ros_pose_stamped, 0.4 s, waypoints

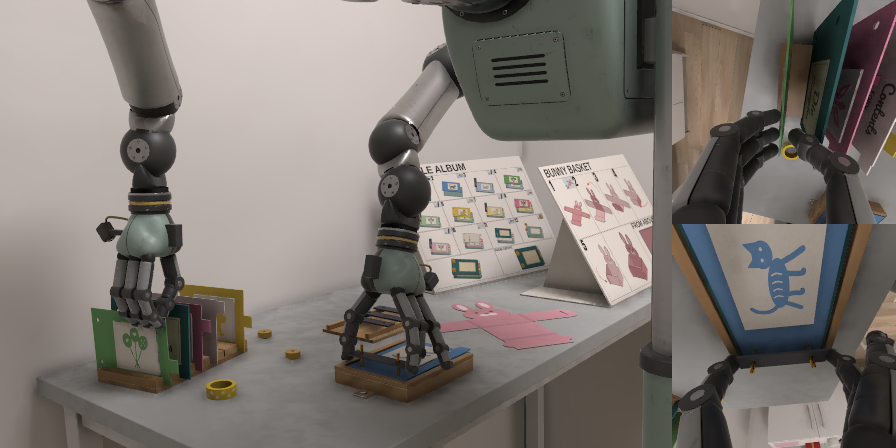R 312 35 49, -3 33 -94, -100 3 4, 97, tips 0 -60 146, 23 93 137, 0 55 148, -23 70 147. L 579 217 111, 0 6 -100, 16 -98 -6, 9, tips 0 14 145, 23 -13 147, 0 -13 147, -23 -13 147. Base. Camera -289 830 376, 64 -76 -14, -77 -64 -4
right_pose: {position: {x: 0.3119, y: 0.0346, z: 0.0488}, orientation: {x: -0.683, y: 0.711, z: 0.132, w: 0.106}}
right_gripper: {position: 0.0975}
right_thumb: {thumb_x: 0.0000, thumb_y: -0.0601, thumb_z: 0.1461}
right_index: {index_x: 0.0230, index_y: 0.0927, index_z: 0.1372}
right_middle: {middle_x: 0.0000, middle_y: 0.0550, middle_z: 0.1483}
right_ring: {ring_x: -0.0230, ring_y: 0.0697, ring_z: 0.1465}
left_pose: {position: {x: 0.5794, y: 0.2173, z: 0.1113}, orientation: {x: -0.996, y: -0.082, z: 0.000, w: 0.029}}
left_gripper: {position: 0.0091}
left_thumb: {thumb_x: 0.0000, thumb_y: 0.0142, thumb_z: 0.1449}
left_index: {index_x: 0.0230, index_y: -0.0127, index_z: 0.1467}
left_middle: {middle_x: 0.0000, middle_y: -0.0127, middle_z: 0.1466}
left_ring: {ring_x: -0.0230, ring_y: -0.0126, ring_z: 0.1466}
base: {forward: 0.0000, left: 0.0000, turn_left: 0.000}

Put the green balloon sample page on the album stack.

right_pose: {position: {x: 0.3121, y: 0.0357, z: 0.0461}, orientation: {x: -0.683, y: 0.711, z: 0.131, w: 0.106}}
right_gripper: {position: 0.0839}
right_thumb: {thumb_x: 0.0000, thumb_y: -0.0591, thumb_z: 0.1461}
right_index: {index_x: 0.0230, index_y: 0.0919, index_z: 0.1374}
right_middle: {middle_x: 0.0000, middle_y: 0.0550, middle_z: 0.1493}
right_ring: {ring_x: -0.0230, ring_y: 0.0697, ring_z: 0.1466}
left_pose: {position: {x: 0.5792, y: 0.2168, z: 0.1115}, orientation: {x: -0.996, y: -0.082, z: -0.001, w: 0.030}}
left_gripper: {position: 0.0005}
left_thumb: {thumb_x: 0.0000, thumb_y: 0.0092, thumb_z: 0.1449}
left_index: {index_x: 0.0230, index_y: -0.0077, index_z: 0.1467}
left_middle: {middle_x: 0.0000, middle_y: -0.0077, middle_z: 0.1466}
left_ring: {ring_x: -0.0230, ring_y: -0.0076, ring_z: 0.1466}
base: {forward: -0.0004, left: -0.0001, turn_left: 0.000}
